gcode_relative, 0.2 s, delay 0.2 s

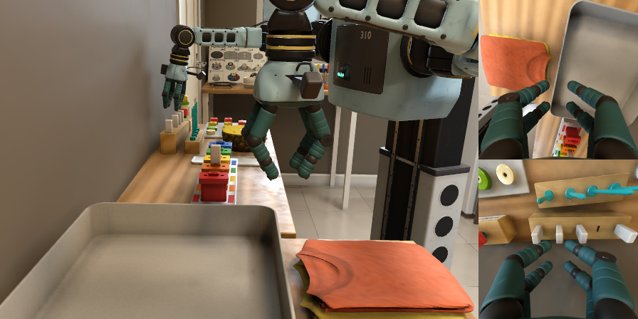R 442 -540 130, 16 -7 -98, 42 91 0, 18, tips 18 -17 131, 19 17 131, -19 16 131, -19 -17 131. L 467 361 200, 0 0 -100, 99 -16 0, 25, tips 19 21 131, 19 -21 131, -19 -20 131, -19 21 131. Base. Camera 702 835 367, -32 -90 -29, -94 34 1

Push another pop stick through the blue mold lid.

T1 G91 G1 X1.2 Y0.9 Z-10.4
